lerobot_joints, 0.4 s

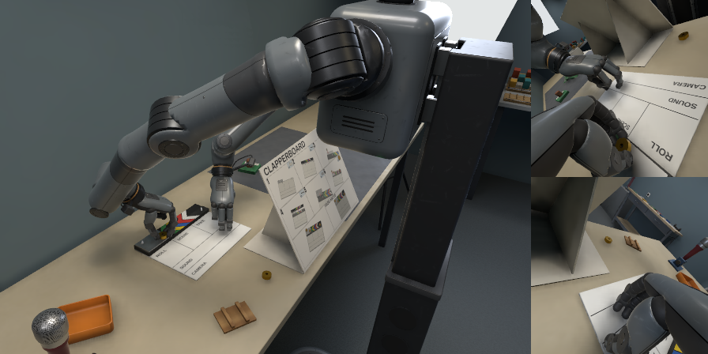R joints 57 30 -93 77 112 -43 -84, 428 -15 20, 0 0 -100, -50 87 0, 33, tips 17 22 124, 26 72 125, 6 71 124, -13 40 66. L joints 61 26 -123 31 -10 63 46, 536 144 35, -1 0 -100, 43 90 0, 15, tips 18 -30 123, 25 -63 125, 6 -60 124, -14 -43 56. Torso joints 854. Base. Camera -115 779 711, 41 -77 -49, -87 -49 4
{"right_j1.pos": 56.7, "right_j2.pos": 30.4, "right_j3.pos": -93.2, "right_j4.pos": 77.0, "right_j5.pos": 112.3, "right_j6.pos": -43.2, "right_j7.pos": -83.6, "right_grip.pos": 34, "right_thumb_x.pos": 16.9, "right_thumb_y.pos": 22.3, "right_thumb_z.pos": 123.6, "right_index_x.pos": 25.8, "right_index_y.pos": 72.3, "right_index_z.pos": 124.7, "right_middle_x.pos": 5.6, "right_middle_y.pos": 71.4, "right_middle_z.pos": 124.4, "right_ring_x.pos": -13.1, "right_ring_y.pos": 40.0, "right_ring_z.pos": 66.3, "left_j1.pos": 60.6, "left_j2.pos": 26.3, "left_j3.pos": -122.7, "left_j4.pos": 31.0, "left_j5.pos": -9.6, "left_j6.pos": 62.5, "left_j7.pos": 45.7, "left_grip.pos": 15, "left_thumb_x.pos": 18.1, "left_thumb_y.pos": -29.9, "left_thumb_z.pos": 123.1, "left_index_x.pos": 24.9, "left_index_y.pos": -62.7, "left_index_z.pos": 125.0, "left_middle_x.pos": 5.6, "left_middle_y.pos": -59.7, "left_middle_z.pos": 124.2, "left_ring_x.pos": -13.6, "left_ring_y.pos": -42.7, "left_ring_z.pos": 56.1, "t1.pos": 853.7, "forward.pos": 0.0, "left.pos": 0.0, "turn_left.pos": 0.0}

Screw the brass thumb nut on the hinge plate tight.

{"right_j1.pos": 55.8, "right_j2.pos": 29.8, "right_j3.pos": -92.7, "right_j4.pos": 75.5, "right_j5.pos": 112.8, "right_j6.pos": -43.7, "right_j7.pos": -85.1, "right_grip.pos": 35, "right_thumb_x.pos": 16.8, "right_thumb_y.pos": 21.5, "right_thumb_z.pos": 124.0, "right_index_x.pos": 25.7, "right_index_y.pos": 71.8, "right_index_z.pos": 124.6, "right_middle_x.pos": 5.6, "right_middle_y.pos": 72.4, "right_middle_z.pos": 124.4, "right_ring_x.pos": -13.2, "right_ring_y.pos": 40.0, "right_ring_z.pos": 66.5, "left_j1.pos": 60.7, "left_j2.pos": 26.6, "left_j3.pos": -122.3, "left_j4.pos": 31.6, "left_j5.pos": -9.6, "left_j6.pos": 61.9, "left_j7.pos": 45.9, "left_grip.pos": 0, "left_thumb_x.pos": 16.4, "left_thumb_y.pos": -33.8, "left_thumb_z.pos": 122.1, "left_index_x.pos": 24.9, "left_index_y.pos": -60.5, "left_index_z.pos": 123.9, "left_middle_x.pos": 5.6, "left_middle_y.pos": -57.8, "left_middle_z.pos": 123.2, "left_ring_x.pos": -13.4, "left_ring_y.pos": -42.3, "left_ring_z.pos": 56.2, "t1.pos": 853.2, "forward.pos": 0.0, "left.pos": 0.0, "turn_left.pos": 0.0}
